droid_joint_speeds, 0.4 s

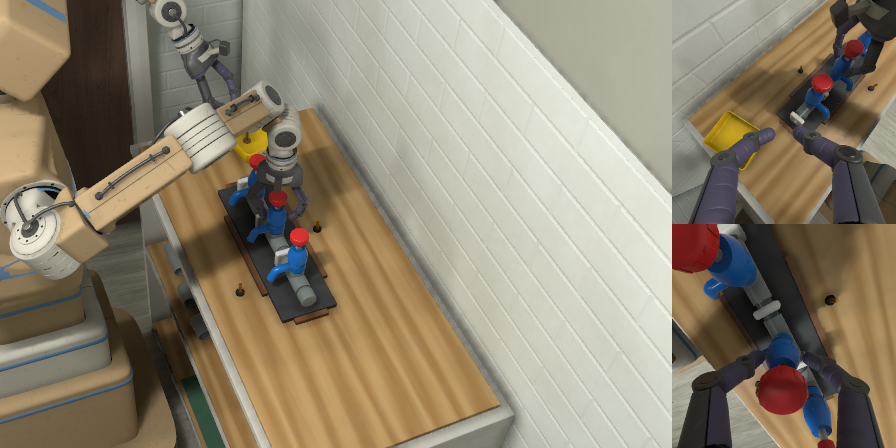R joints 121 -4 -139 66 -51 44 -167, 498 -138 124, 0 0 -100, 87 -49 0, 43, tips 0 -30 146, 0 30 146. L joints 129 29 -113 110 -46 5 -138, 476 96 226, 40 -41 -82, -71 -71 1, 19, tips 0 18 146, 0 -18 146. Torso joints 391. Base. Camera -37 -1295 1512, 34 58 -74, 91 -41 10

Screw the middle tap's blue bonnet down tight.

[-0.01, -0.01, 0.00, -0.02, -0.01, 0.01, 0.02, 0.77, 0.000, 0.022, -0.005, 0.000, -0.030, -0.009, 0.00, 0.00, 0.00, 0.00, 0.00, 0.00, 0.00, 0.85, 0.000, 0.000, 0.000, 0.000, 0.000, 0.000, 0.000, 0.000, 0.000, 0.000]
